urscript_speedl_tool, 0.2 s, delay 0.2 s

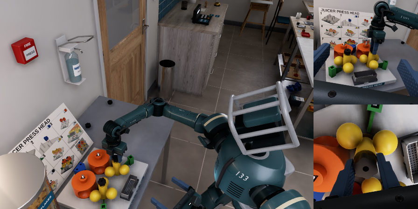R -161 942 752, 2 100 2, 91 -1 -42, 35. L 63 776 482, -76 7 64, 65 7 76, 110. Base. Camera 1078, 3 62 78, 100 -4 0

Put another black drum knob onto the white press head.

speedl(in_tool([0.000, 0.000, 0.000, 0.00, 0.00, 0.00]), a=5) # right
rq_move(148) # right
speedl(in_tool([0.000, 0.000, 0.000, 0.00, 0.00, 0.00]), a=5) # left
rq_move(0) # left
set_base([0.000, 0.000, 0.00])
